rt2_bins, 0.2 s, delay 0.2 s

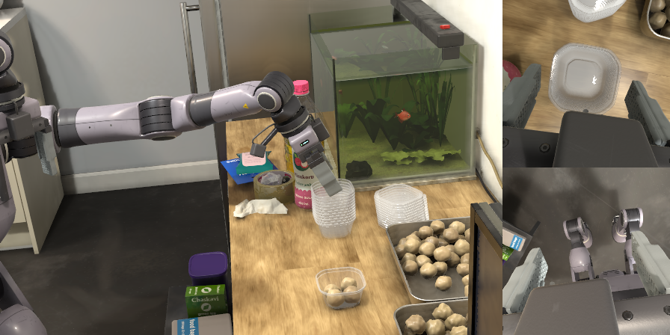R 400 51 285, 0 0 -100, 0 -100 0, 94. L 599 584 123, 31 31 -90, 73 -68 2, 94. Camera 1448 -483 748, -65 65 -40, 73 67 -9

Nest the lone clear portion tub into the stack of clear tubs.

0 128 128 128 128 128 128 0 121 121 148 128 128 128 0
